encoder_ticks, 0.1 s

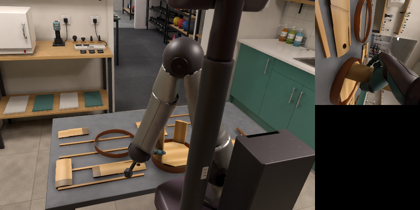R joints -69 25 -13 138 -84 58 92, 361 93 91, 27 -78 -57, 95 32 0, 37, tips 13 10 124, 15 77 125, 6 45 63, -10 43 56, -22 42 51. Torso joints 669. Base. Camera -414 386 729, 83 -30 -47, -30 -95 7
1267,2330,1895,3616,1095,2706,3096,37,13,10,124,15,77,125,6,45,63,-10,43,56,-22,42,51,669,0,0,2048

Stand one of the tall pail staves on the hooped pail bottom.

1269,2333,1894,3615,1091,2703,3098,22,18,22,123,16,66,123,6,45,62,-10,43,56,-21,42,51,669,0,0,2048
